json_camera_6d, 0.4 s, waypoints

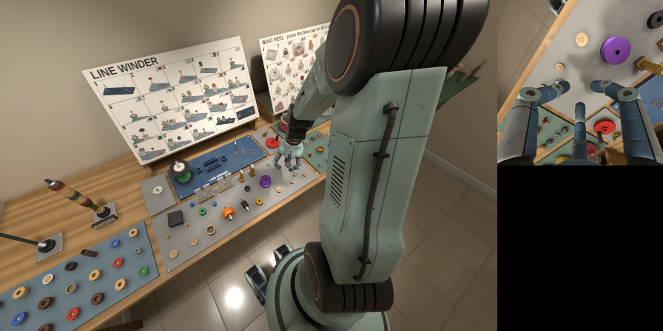R 158 -2 734, -1 60 80, -70 -57 42, 37, tips 0 -27 147, 23 13 147, -23 14 147. Base. Camera 669, 0 -60 -80
{"arm": {"position": [0.158, -0.002, 0.734], "rotation": [-0.713, 0.559, -0.423, -0.701, -0.573, 0.424], "gripper": 0.037, "thumb": [0.000, -0.027, 0.147], "index": [0.023, 0.013, 0.147], "middle": [-0.023, 0.014, 0.147]}, "base": [0.000, 0.000, 0.000]}

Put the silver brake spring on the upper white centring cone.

{"arm": {"position": [0.213, 0.021, 0.768], "rotation": [-0.740, 0.539, -0.403, -0.673, -0.590, 0.446], "gripper": 0.038, "thumb": [0.000, -0.027, 0.146], "index": [0.023, 0.013, 0.146], "middle": [-0.024, 0.013, 0.147]}, "base": [0.000, 0.000, 0.000]}
